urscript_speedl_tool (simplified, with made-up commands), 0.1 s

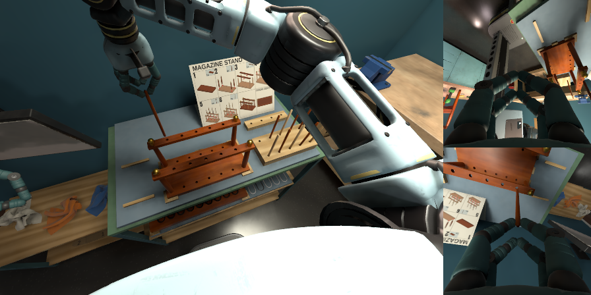R -202 267 363, -16 97 19, -82 -2 -58, 4, tips 19 -9 132, 19 12 131, -19 6 130, -19 -6 130. L -447 369 104, 59 79 -14, 24 0 97, 0, tips 19 8 130, 19 -5 131, -19 -7 130, -19 6 131. Base. Head -16 57. Camera 1472, 0 84 55, 100 0 0

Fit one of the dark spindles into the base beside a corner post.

right: speedl(in_tool([0.009, -0.007, 0.045, 0.00, 0.00, 0.00]), a=5)
right: rq_move(255)
right: set_thumb([0.000, 0.000, 0.000])
right: set_index([0.000, 0.000, 0.000])
right: set_middle([0.000, 0.000, 0.000])
right: set_ring([0.000, 0.000, 0.000])
left: speedl(in_tool([0.000, 0.000, 0.000, 0.00, 0.00, 0.00]), a=5)
left: rq_move(255)
left: set_thumb([0.000, 0.000, 0.000])
left: set_index([0.000, 0.000, 0.000])
left: set_middle([0.000, 0.000, 0.000])
left: set_ring([0.000, 0.000, 0.000])
set_base([0.000, 0.000, 0.00])
set_head([0.00, 0.00])
